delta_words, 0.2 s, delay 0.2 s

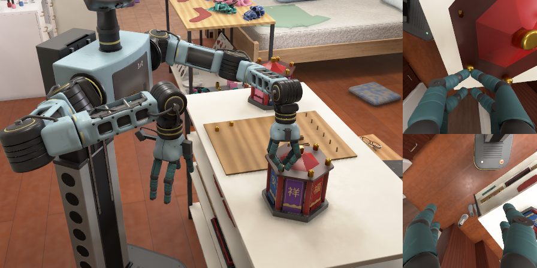R -79 665 891, 0 100 0, 40 0 92, 112, tips 19 -66 131, 19 66 131, -19 66 131, -19 -66 131. L 231 769 1108, 1 99 -17, 100 0 4, 0, tips 19 9 131, 19 -8 131, -19 -11 131, -19 9 131. Base. Camera 979, -1 51 86, 100 1 0

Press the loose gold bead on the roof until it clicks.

R right 0 L right 1 down 14 near 1 close 1t500493498i500510496m500510497r500491497 B500500500
